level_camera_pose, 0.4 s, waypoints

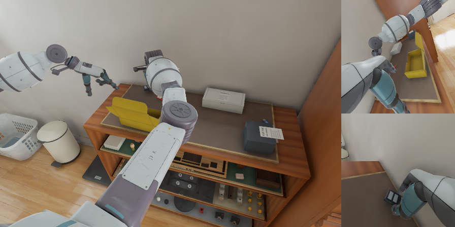R -157 656 979, 0 100 0, -29 0 96, 21, tips 22 30 153, 22 87 155, 9 55 79. L -373 559 805, 14 99 2, -98 14 -12, 86, tips 21 14 152, 22 -130 153, 9 -54 93. Base. Camera 715, -3 68 74, 100 5 0
R461664495500600500471500596021t500500500i500500500m500500500 L407640451514599502402514488086t500500500i500500500m500500500 B500500500

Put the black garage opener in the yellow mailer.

R460647479500600500451500587006t501510498i501489498
